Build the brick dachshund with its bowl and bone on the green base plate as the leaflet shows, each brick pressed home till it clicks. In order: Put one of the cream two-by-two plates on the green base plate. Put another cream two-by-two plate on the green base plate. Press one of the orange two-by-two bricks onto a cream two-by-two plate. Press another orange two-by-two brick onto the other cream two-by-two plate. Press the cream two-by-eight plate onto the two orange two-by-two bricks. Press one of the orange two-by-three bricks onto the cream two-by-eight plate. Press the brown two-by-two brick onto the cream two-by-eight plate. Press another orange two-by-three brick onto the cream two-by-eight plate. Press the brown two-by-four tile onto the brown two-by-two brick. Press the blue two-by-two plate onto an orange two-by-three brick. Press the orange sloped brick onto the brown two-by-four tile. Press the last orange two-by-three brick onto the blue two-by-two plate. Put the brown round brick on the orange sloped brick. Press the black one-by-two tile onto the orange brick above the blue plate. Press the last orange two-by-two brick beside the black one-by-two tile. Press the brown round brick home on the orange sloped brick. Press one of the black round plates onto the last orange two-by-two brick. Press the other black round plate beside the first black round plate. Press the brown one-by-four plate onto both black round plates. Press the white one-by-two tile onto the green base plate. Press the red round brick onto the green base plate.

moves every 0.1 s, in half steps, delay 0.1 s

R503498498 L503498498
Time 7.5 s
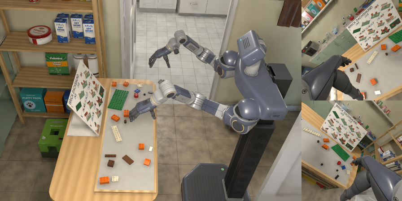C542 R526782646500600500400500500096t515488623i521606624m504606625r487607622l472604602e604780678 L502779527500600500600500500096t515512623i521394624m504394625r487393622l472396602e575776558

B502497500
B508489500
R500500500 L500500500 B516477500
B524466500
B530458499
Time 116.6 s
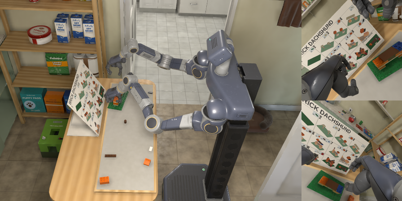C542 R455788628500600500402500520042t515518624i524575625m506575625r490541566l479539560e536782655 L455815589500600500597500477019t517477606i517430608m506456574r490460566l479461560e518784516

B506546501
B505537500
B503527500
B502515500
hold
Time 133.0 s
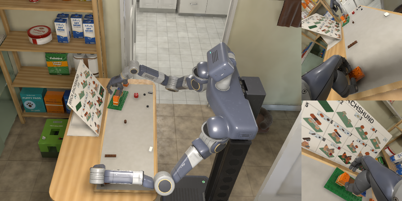C542 R457817617498600498401499517041t515519624i524575625m506575625r490540566l479539560e550804629 L451840471500600500517500401012t517473606i518437607m506456574r490460566l479461560e528795440

Lt500496499i500504499m500500497r500500497l501500497
Lt500500501i500502501m500500502r500500502l500500502
Lt500499500i500501500r500500502l500500502
Lm500501500r500499500l500500499
Lt500497499i500502499m500500497r500500497
Lr500500497
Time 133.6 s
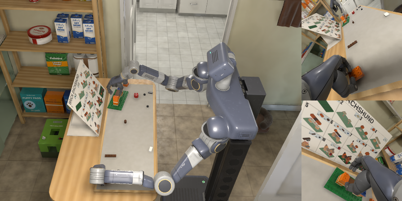C542 R457817617498600498401499517041t515519624i524575625m506575625r490540566l479539560e550804629 L452840471500600500517500401008t517471606i518438607m506456573r490460565l479461559e528795440

Lm500500497r500499498l500499498
hold
Li501504498m500500498r500499498l500499498
Lt501498499i501505498m500499498r500500497
L502490499t501497499m500500497r500500497l500499498
L503470501m500500497r500499497l500499498
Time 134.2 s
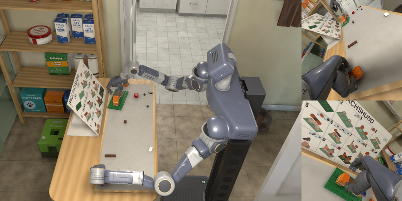C542 R457817617498600498401499517041t515519624i524575625m506575625r490540566l479539560e550804629 L452840471500600500517500401008t517470606i518438608m506456568r490459560l478459554e528795440

L503444501t500498499i501504499
L504424499t499499499i500503499m500499500r499500500l501500500
L503412498m500500502r500501502l501501501e484460487
L502412499
L502422499l500501501
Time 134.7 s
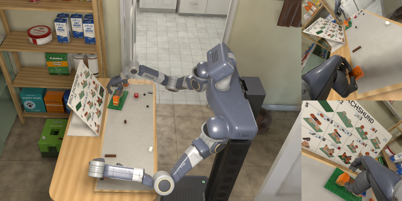C542 R457816617498600498401499517041t515519624i524575625m506575625r490540566l479539560e550804629 L452824471500600500517500401008t517470607i518438608m506456566r490458558l479459553e527790437

L503434501
L503446501
L503460501
L503476501
hold
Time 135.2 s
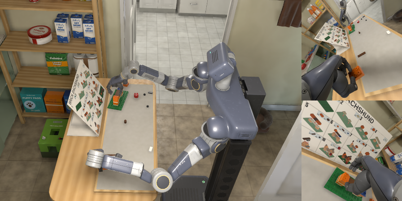C542 R457817617498600498401499517041t515519624i524575625m506575625r490540566l479539560e550804629 L452808471500600500517500401008t517470607i518438608m506456567r490459559l478460554e524782436

L502498499
hold
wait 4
L503500498
hold
hold
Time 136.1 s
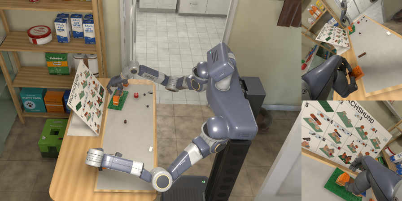C542 R457817617498600498401499517041t515519624i524575625m506575625r490540566l479539560e550804629 L451807471500600500517500401008t517470607i518438608m506456567r490459559l478460554e523782436

hold
R502478499t500505500i500497500m500496500
R502458499
R502450499t500504500i500497500m500495500
R503456501t500503500i500497500m500496500
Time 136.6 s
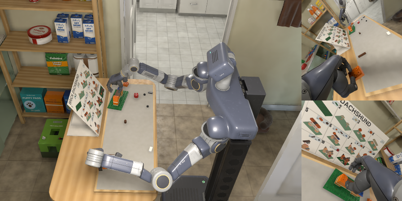C542 R456811617498600498402499517034t515523624i524572625m506571625r490540566l479539560e548802629 L451807470500600500517500401008t517470607i518438608m506456567r490459559l478460554e523782436

R503474501t500503500m500497500
R502490499i500497500
R502498499i500500501m500499500
Rt501510498i499496500m500495499r500500498l500500498
Rt500502500i499500500m500499500r500500501l501500500
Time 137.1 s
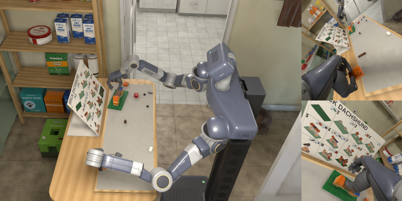C542 R456806617499600498401499517027t515526624i524569625m506567625r490540566l479539559e546799630 L451807470500600500517500401008t517470607i518438608m506456567r490459559l478460554e523782436

Rt500509498i500495499m500496499r500500499l501500499
Rt499495501i501500500m500502501r500500501l500500501 B500498500
B500492500
B500482500
B500472500
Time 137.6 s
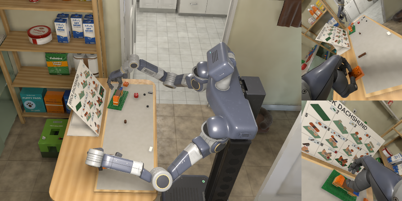C542 R456806619498600499401499517024t515527624i524567625m506566625r490540566l478539559e546799632 L451807472500600500517500401008t517470607i518438608m506456567r490459559l478460554e523782437

B500463499
B500455499
B500448499
B500443500
B500439500
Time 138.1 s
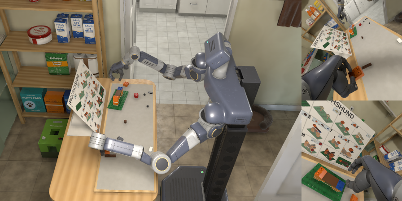C542 R457806643498600498402499518026t515526624i524567625m506567625r490540566l478539560e547799653 L451807496500600500517500401008t517470607i518438608m506456567r490459559l478460554e523782459

B500436499
B500434499
B500433499
B500434499
B500437499
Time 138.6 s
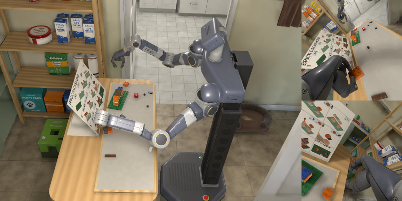C542 R457806679498600498402499518026t515526624i524567625m506567625r490540566l478539560e547799688 L451807532500600500516500401008t517470607i518438608m506456567r490459559l478460554e523782494

B500441499
B500446500
B500453500
B500460500
B500468499
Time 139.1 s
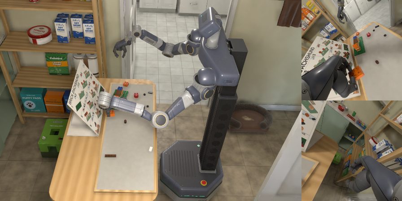C542 R458807710498600498402499518026t515526624i524567625m506567625r490540566l478539560e547799719 L452807563500600499516499401008t517470607i518438608m506456567r490459559l478460554e523782525

B500477499
B500487500
hold
hold
hold
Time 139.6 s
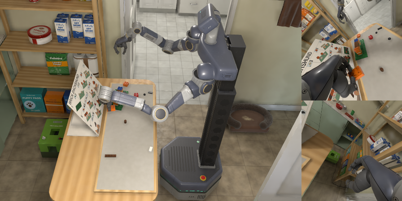C542 R458807718498600498402499518026t515526624i524567625m506567625r490540566l478539560e547799730 L452807571500600500516500401008t517470607i518438608m506456567r490459559l478460554e523782536

hold
hold
hold
hold
hold
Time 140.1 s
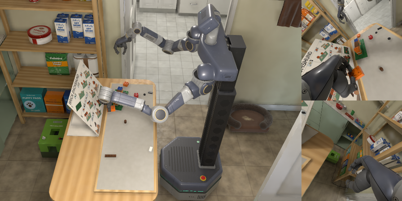C542 R458807718498600498402499518026t515526624i524567625m506567625r490540566l478539560e548799730 L452807571500600500516500401008t517470607i518438608m506456567r490459559l478460554e523782536

hold
R516504484500494500500 L506500523500492500500
R530512467500486500500 L510504549500484500500
R547520448500474500500 L514508576500472500500
R559524434500462500500 L515512592500460500500
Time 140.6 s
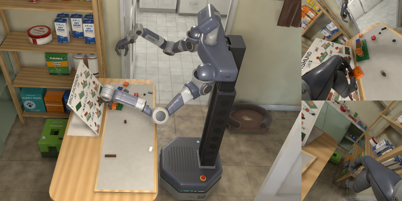C542 R462808713498600498401499511026t515526624i524567625m506567625r490540566l478539560e549801730 L453808578500600500525500403008t517470607i518438608m506456567r490459559l478460554e524785537

R566526427500452500500 L516516601500450500500
R567528424502446499500 L519518604501444502500e510540522
R566528423502442499500e532526490 L519516604501440502500
R564528424500438500500e530522491 L518516602503438501500t499498498i501504498
R563526427499438498500 L516516603503438501500t499497498m500500499r499499499
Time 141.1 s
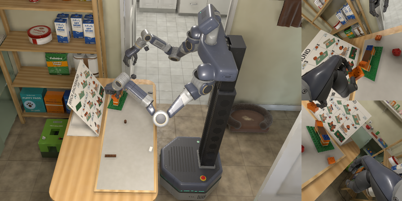C542 R479816693499600499407499463026t515526624i524567625m506567625r490540566l478539560e560811726 L457812606500600499568500427008t517470607i518438608m506456567r490459559l478460554e527796542

R562526428501438497500 L516516603500438500500i501505498l500499499
R563528427502438499500 L516516601500444500500t500496498i501505497m500499498r500499498l500499498
R565528425500440500500 L515516595500450500500m500499498r500499498
R567528424500442500500 L513514581501460502500m500499498r500499498l500499498
R564528424500448500500 L511514565501472502500t500497498i501505498
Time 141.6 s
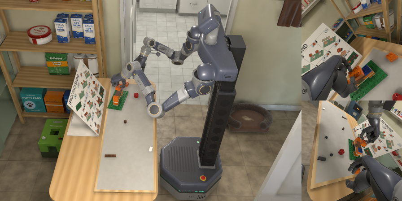C542 R496824673500600500443500418026t515526624i524567625m506567625r490540566l478539560e565817722 L460817633500600500595500469008t517469607i518438608m506455565r490457557l478459552e521798560

R559524430500458500500e505510487 L507520539500484500500t500498498i501504498e492496535
R551520440499466498500e505508489 L505524518500492500500t500499499i501503499m500501501r500501501l501501501e499500513
R540520455500476500500 L503516505m500501502r500501502l501501502
R529518468500486500500 Lm500501503r500501503l501501503
R515510483500494500500
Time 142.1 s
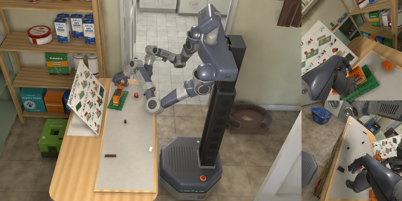C542 R509830657500600500473500404026t515526624i524567625m506567625r490540566l478539560e568820717 L461822641500600500598500480008t517469607i519438608m506456565r490458558l478459553e520797569

hold
hold
hold
hold
L501500497500498500500
L499500496500496500500
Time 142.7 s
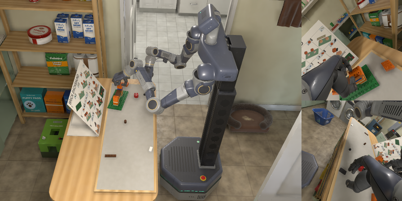C542 R510831656500600500474500403026t515526624i524567625m506567625r490540566l478539560e568821716 L461822641500600500598500480008t517469607i519438608m506456567r490458560l479459554e520798569

L502500496500496500500
L502500496
L502504499
L502504499
hold
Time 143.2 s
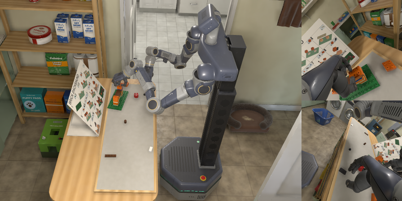C542 R510831656500600500474500403026t515526624i524567625m506567625r490540566l478539560e568821716 L461823640500600500598500482008t517469607i519438608m506456567r490458560l479459554e520798569

hold
L502504499
L502508499
L503514498
L503522498i500504498m500500501
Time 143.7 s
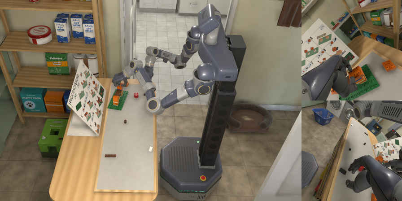C542 R510831656500600500474500403026t515526624i524567625m506567625r490540566l478539560e568821716 L461823641500600500598500482008t517469606i519438608m506456567r490458560l479459554e520798569

L502526496t500498499
L501524497t501497499m500500499r500500499l500500499
L501526497m500500498r500500498
Lt501496499i500506499m500500497r500499498l500499498
Lr500499498
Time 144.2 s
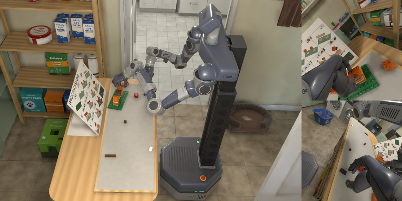C542 R511831656500600500474500403026t515526624i524567625m506567625r490540566l478539560e568821716 L461824641499600501598501482008t517469605i518437606m506456566r490458558l478459553e521799569

Lm500499498r500499498l500499498
L501522497t501497500i501504500l500500499
L501512497t500499500i500502500m500500501r500500501l500500501
L501500497t500501500i500499500
L501496497t500503500i500498500
L502492496t499504501i499496500
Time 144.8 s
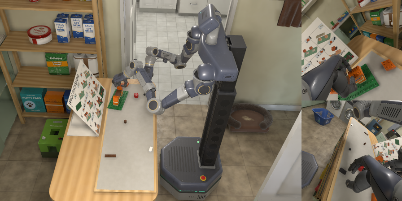C542 R510831656500600500474500403026t515526624i524567625m506567625r490540566l478539560e568821716 L461824641500600500598500482008t517470606i518437606m506456565r490457558l478458553e521799569

L508476490t499505500i499495500
L513464481t500507501i499492501m500501504r500500502l501502503
L531480454500506500500t500506501m500500506r500502506l500501503
L549504427500510500500t500504500m500500506l501502505e535532432
L558516411500512500500m500500505r500500502e552542420
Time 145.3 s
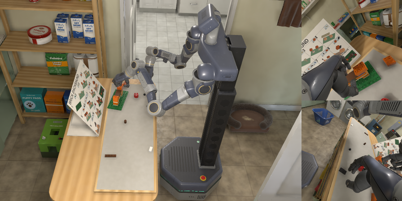C542 R510831656500600500474500403026t515526624i524567625m506567625r490540566l478539560e568821716 L466820633500600500598500479022t516479607i517428607m506456570r490459562l478460556e522800565

L560518407500512500500r500500502e564546424
L561520409500514500500l500500502e577548429
R502498496 L561520409499516498500l500500501e586544435
R494500480 L561520409499518498500r500501501e595542444
R484500460 L559520410499518498500r500501501e602540454
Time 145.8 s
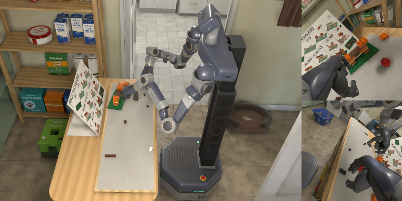C542 R510831655500600500474500403026t515526624i524567625m506567625r490540566l478539560e568821716 L481825609499600500594501467023t516480606i517427607m506457574r490459565l479461559e541812545

R473498436 L559520410499518498500e608536466
R465498417 L560520407499518498500e614532479
R461500405 L560520407501516497500e615528493
R459498402 L559520410501516497500e608524505
R459498402 L559520410500516500500e601518515
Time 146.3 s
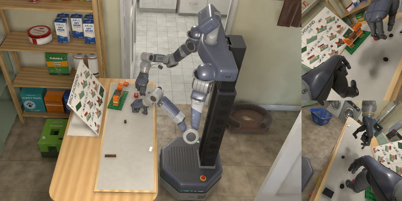C542 R501831635500600500474501403026t515526624i524567625m506567625r490540566l478539560e552816713 L497830584500600501588500453023t516480606i517427607m506457574r490460566l479461559e571822537

R457498403 L559520413500514500500e590512520
R457498403 L554518421499510498500
R457498403 L547516431499508498500
R457498403 L536516446499506498500e536504521
R458498405 L524514461499504498500e502524562
